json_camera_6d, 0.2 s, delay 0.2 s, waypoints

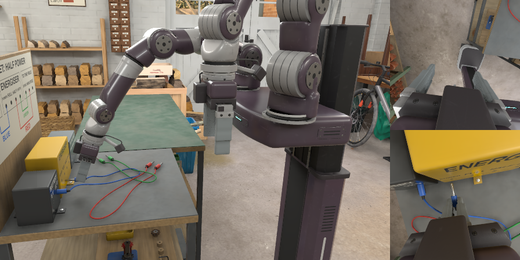R -361 148 1004, -35 91 22, -21 -31 93, 13. L 42 18 643, -2 95 31, -17 -31 94, 94. Base. Camera 517, 2 -95 -31
{"right": {"position": [-0.361, 0.148, 1.004], "rotation": [-0.912, -0.277, -0.304, -0.214, -0.310, 0.926], "gripper": 0.013}, "left": {"position": [0.042, 0.018, 0.643], "rotation": [-0.985, 0.035, -0.169, -0.172, -0.309, 0.935], "gripper": 0.094}, "base": [0.000, 0.000, 0.000]}

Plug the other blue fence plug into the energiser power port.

{"right": {"position": [-0.364, 0.149, 1.004], "rotation": [-0.911, -0.278, -0.304, -0.214, -0.310, 0.926], "gripper": 0.000}, "left": {"position": [0.042, 0.018, 0.643], "rotation": [-0.985, 0.035, -0.169, -0.172, -0.308, 0.936], "gripper": 0.094}, "base": [0.000, 0.000, 0.000]}
